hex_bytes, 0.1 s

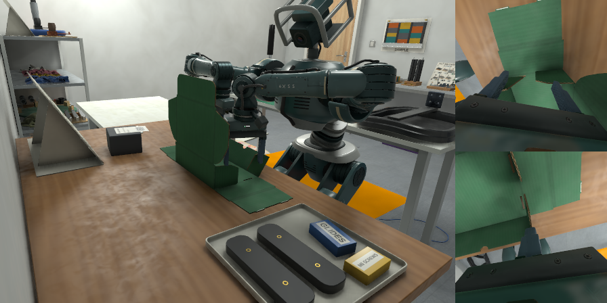R -24 305 1079, -4 100 8, -56 -9 82, 0. L 54 318 812, 1 100 2, -98 1 -21, 89. Base. Camera 399, 1 34 94, 100 -3 0

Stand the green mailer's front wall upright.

8817FE82A800800800FF27FB80180280A7EC7DE2F9800800800
